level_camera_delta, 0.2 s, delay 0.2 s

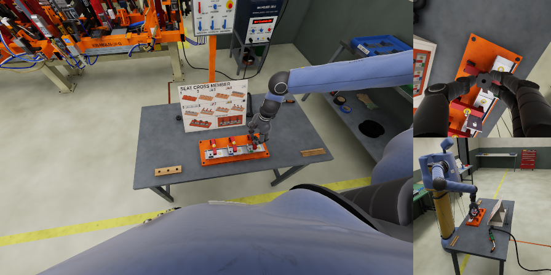R 275 737 457, 0 100 0, 47 0 -88, 24, tips 0 -23 175, 15 24 177, -15 24 177. Base. Head -8 58. Camera 843, 0 85 53, 100 0 0

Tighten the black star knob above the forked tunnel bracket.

R502500501500590500486t500517493i500486495m500485495 B500500500
